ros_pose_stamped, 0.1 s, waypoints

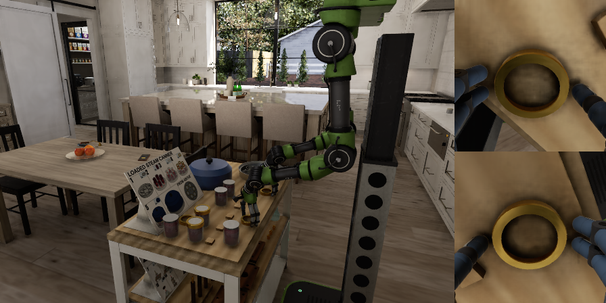R 383 -173 830, -2 1 -100, -91 41 2, 84, tips 0 -51 145, 12 50 147, -12 50 147. L 379 154 830, -2 2 -100, 72 -70 -2, 84, tips 0 51 145, 12 -50 146, -12 -50 147. Base. Camera 16 1293 1516, 36 -88 -29, -92 -38 0
right_pose: {position: {x: 0.3832, y: -0.1731, z: 0.8302}, orientation: {x: 0.542, y: -0.840, z: -0.008, w: 0.007}}
right_gripper: {position: 0.0842}
right_thumb: {thumb_x: 0.0000, thumb_y: -0.0514, thumb_z: 0.1453}
right_index: {index_x: 0.0115, index_y: 0.0498, index_z: 0.1469}
right_middle: {middle_x: -0.0115, middle_y: 0.0499, middle_z: 0.1467}
left_pose: {position: {x: 0.3785, y: 0.1538, z: 0.8300}, orientation: {x: -0.921, y: -0.390, z: 0.006, w: 0.011}}
left_gripper: {position: 0.0842}
left_thumb: {thumb_x: 0.0000, thumb_y: 0.0514, thumb_z: 0.1451}
left_index: {index_x: 0.0115, index_y: -0.0499, index_z: 0.1462}
left_middle: {middle_x: -0.0115, middle_y: -0.0498, middle_z: 0.1469}
base: {forward: 0.0000, left: 0.0000, turn_left: 0.000}

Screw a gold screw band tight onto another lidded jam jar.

right_pose: {position: {x: 0.3834, y: -0.1736, z: 0.8308}, orientation: {x: 0.541, y: -0.841, z: -0.008, w: 0.007}}
right_gripper: {position: 0.0845}
right_thumb: {thumb_x: 0.0000, thumb_y: -0.0518, thumb_z: 0.1455}
right_index: {index_x: 0.0115, index_y: 0.0498, index_z: 0.1470}
right_middle: {middle_x: -0.0115, middle_y: 0.0498, middle_z: 0.1468}
left_pose: {position: {x: 0.3799, y: 0.1539, z: 0.8298}, orientation: {x: -0.922, y: -0.386, z: 0.003, w: 0.010}}
left_gripper: {position: 0.0845}
left_thumb: {thumb_x: 0.0000, thumb_y: 0.0514, thumb_z: 0.1452}
left_index: {index_x: 0.0115, index_y: -0.0504, index_z: 0.1461}
left_middle: {middle_x: -0.0115, middle_y: -0.0509, middle_z: 0.1459}
base: {forward: 0.0005, left: -0.0004, turn_left: 0.000}
